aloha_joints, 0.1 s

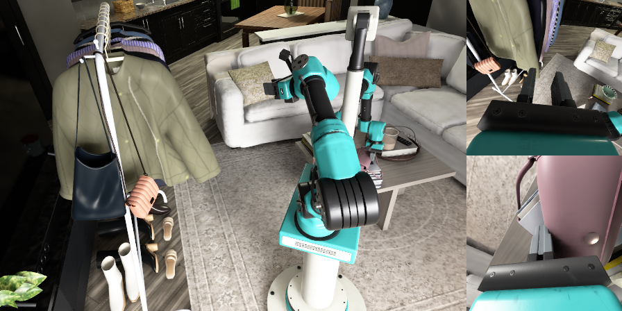R joints 101 48 103 3 21 -6, -164 -692 180, -1 20 -98, 99 -13 -4, 0. L joints -66 -35 125 120 -51 50, 209 135 941, 87 -40 -27, -42 -91 -1, 29. Camera -84 1087 1360, 35 -75 -56, -92 -38 -7
[-1.145, -0.606, 2.175, 2.093, -0.897, 0.867, 0.31, 1.764, 0.837, 1.799, 0.050, 0.363, -0.099, 0.00]

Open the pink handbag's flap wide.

[-1.144, -0.606, 2.176, 2.093, -0.896, 0.866, 0.31, 1.762, 0.802, 1.820, 0.050, 0.377, -0.099, 0.00]
